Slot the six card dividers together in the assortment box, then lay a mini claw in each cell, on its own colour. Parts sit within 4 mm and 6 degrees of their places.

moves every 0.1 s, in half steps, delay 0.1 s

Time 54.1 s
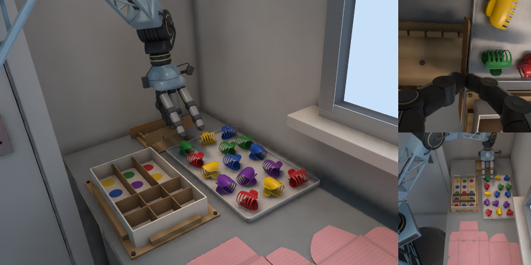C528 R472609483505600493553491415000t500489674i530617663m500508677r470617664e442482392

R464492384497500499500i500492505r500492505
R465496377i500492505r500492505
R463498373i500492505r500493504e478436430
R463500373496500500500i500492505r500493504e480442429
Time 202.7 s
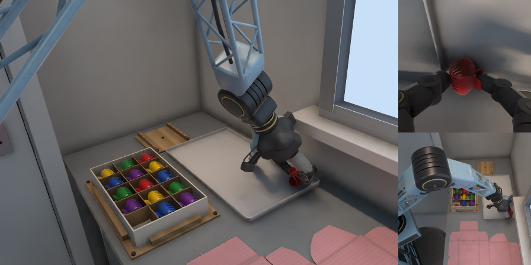C528 R550623424546586522449505586032t500470676i530622659m500526678r470618663e489471346

R429500538e479498524
R415500545e474498529
R413500546e472498532
R413500546e471498535
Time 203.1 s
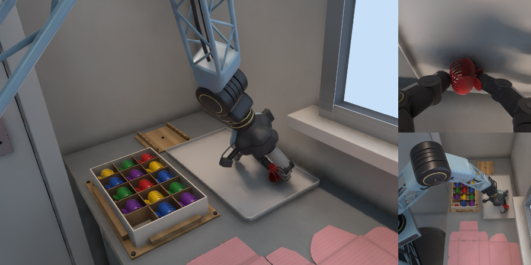C528 R537623431546586522449505586032t500470676i530621660m500526678r470618663e485471351

R415498545e471500535
R433500536e478502527
R456500524
R480502510
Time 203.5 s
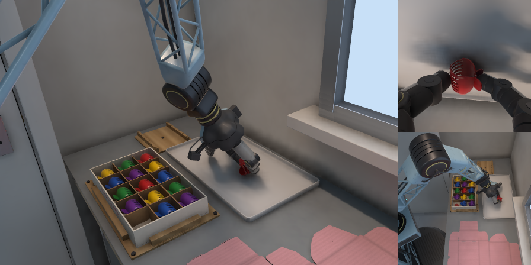C528 R520623440546586522450505586032t500470676i530621660m500526678r470618663e479470357

R493504504
hold
R500504500
hold
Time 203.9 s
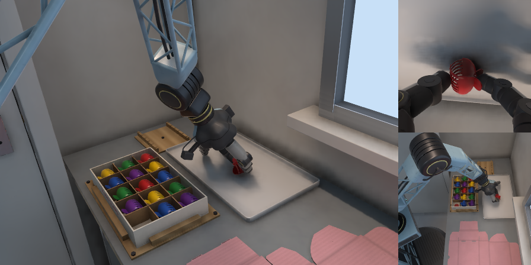C528 R518624442546586521450505586032t500470676i530621660m500526678r470618663e478471359

hold
Rt500501500i500501499r500504496
Ri500501500m500499500r500502499
Rt500499500i500499500m500501500r500501500
Ri500501500
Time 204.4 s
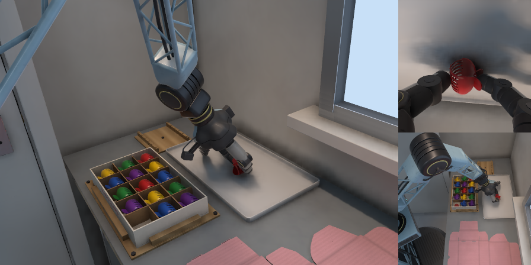C528 R518624442545586522449505586033t500470676i530621660m500526678r470618663e478471359

Rt500499500i500500501m500501500
Rt500498500i500498502m500501500
Rt500497500i500500501m500503500
Rt500494500i500502498m500507500r500504497
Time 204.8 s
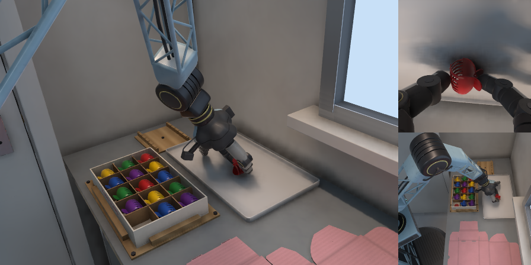C528 R518624442545586522449505586035t500469676i530621660m500527678r470618663e478471359

Rt500492500i500505496m500509500r500505495
Rt500490500i500504496m500511500r500505495
Rt500489500i500502498m500511500r500504496
Rt500491499i500502498m500510499r500503497
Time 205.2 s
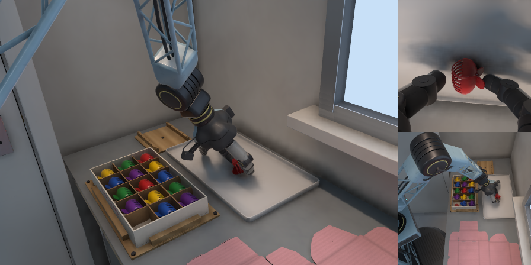C528 R518624442545586522449505586051t500462676i530623658m500536678r470621660e478471359

Ri500503497m500506500
Ri500505496m500503500r500501499
hold
Rt500499500i500503497
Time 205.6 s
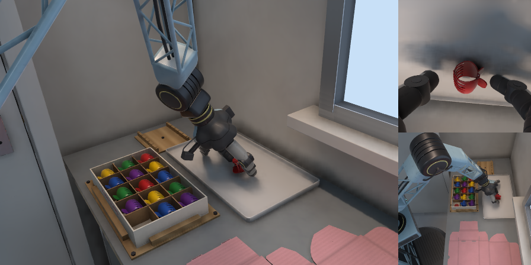C528 R518624442545586522449505586068t500453676i530622660m500545678r470624657e478471359

hold
hold
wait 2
R500498500
R496490497
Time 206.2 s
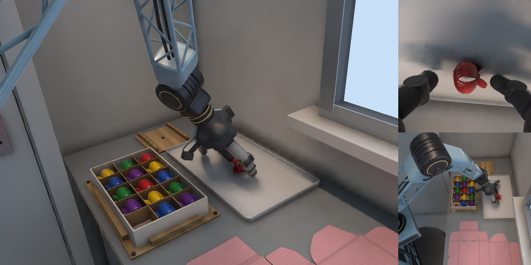C528 R518624442545586522449505586069t500453676i530625657m500545678r470624657e478471359

R490478494
R490462494498504501500
R495452498498510501500
R503454505495528507500e520498477
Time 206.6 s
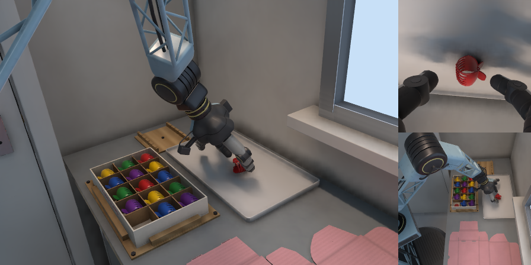C528 R516619441546587520451505587069t500453676i530625657m500545678r470624657e476468357

R508460507492550515500e553524480
R513470507492570524500e556538496
R509484509495586530500e547546517
R507494510498596532500e546554524
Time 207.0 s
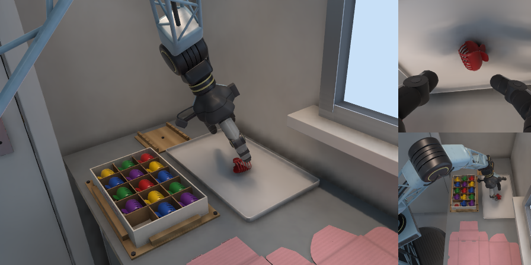C528 R517611441538592500487505599069t500452676i530625657m500545678r470624657e482470354

R514500506504602534500e549554513
R515502504510602533500e548544498
R513502503515602530500e546530484
R513508503518592527500
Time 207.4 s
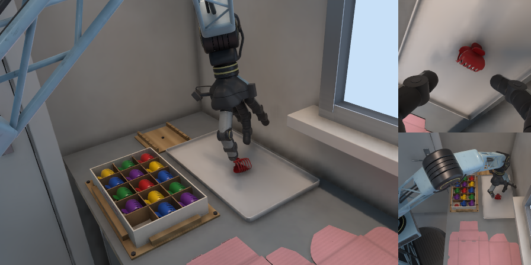C528 R519611442509599487555506584069t500452676i530625657m500545678r470624657e492480356

R511510499516566519500
R505512497512538510500
R500506500506516504500
R500502500
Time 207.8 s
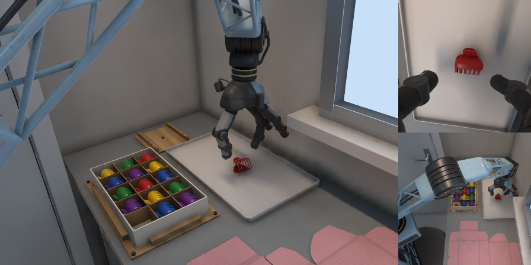C528 R520613443494600496584508554069t500452676i530625657m500545678r470624657e497482352

R500500500500500500500
hold
R501508502t500502500m500497500
R502534508500502500500t500505500m500495500
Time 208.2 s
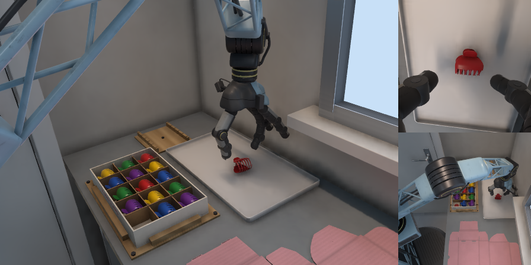C528 R520613443494600496584508554069t500452676i530625657m500545678r470624657e497482352

R502552513500504500500m500495500
R501544511t500505500m500495500
R499522503t500505500m500495500
Rt500505500m500495500
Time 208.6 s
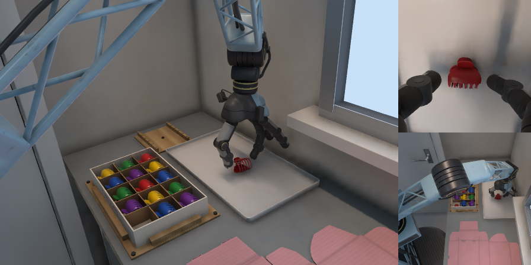C528 R521621445493600496585508552059t500457676i530625657m500540678r470624657e499487355

Rt500505500m500494500
Rt500505500m500494500
Rt500505500m500494500
Rt500505500m500494500
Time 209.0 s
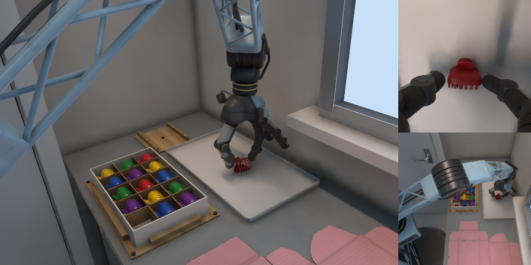C528 R520622445493600496585508552047t500462676i530625657m500533678r470624657e499487356

Rt500505500m500494500
R500500500t500501500i500499501m500498499r500500501
Ri500498502r500498502
Ri500497503r500497503
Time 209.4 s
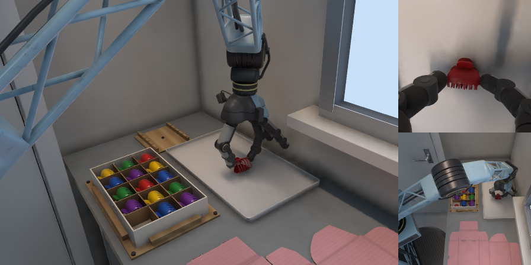C528 R520622445493600496585508552043t500465676i530624657m500530678r470625657e499487356

R500494500r500497503
R503474501e499492489
R499452498500498500500r500498502e493478481
R487432487502486499500r500500499e484460468
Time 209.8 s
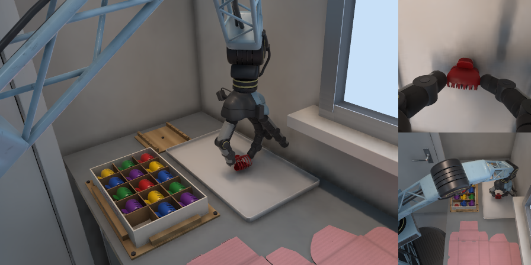C528 R521619445494600496585508552043t500464676i530622660m500531678r470622660e499487355

R466432468502470499500i500500499
R438456439506448499500r500501499
R414484418507432501500i500500499
R399498407508424503500i500499501e484446419
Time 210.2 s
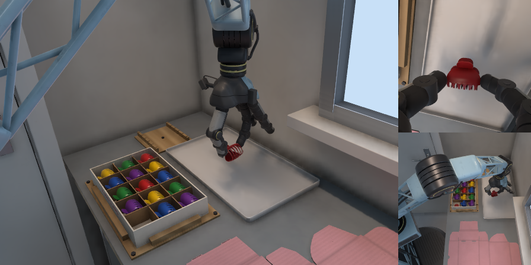C528 R512608436496600498567504574043t500464676i530621660m500531678r470618663e494476346

R397498406508422503500e490454418
R399500406507420505500
R400500405507420505500
R399502406506422508500e495476424
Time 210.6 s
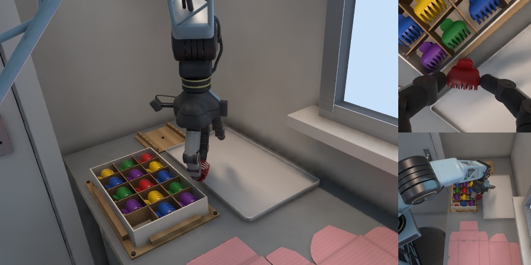C528 R491608417495600501517500599043t500464676i530620661m500531678r470619662e491465329

R399500406505422509500e504486424
R402502408503422510500
R412504419503430510500
R437506442502450508500
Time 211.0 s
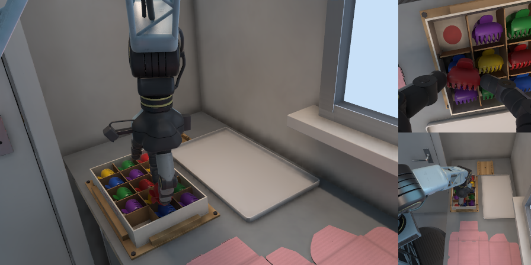C528 R470608397490600501462495592043t500464676i530620661m500531678r470619662e489460314

R463506467501472506500
R485504488500488504500
hold
hold
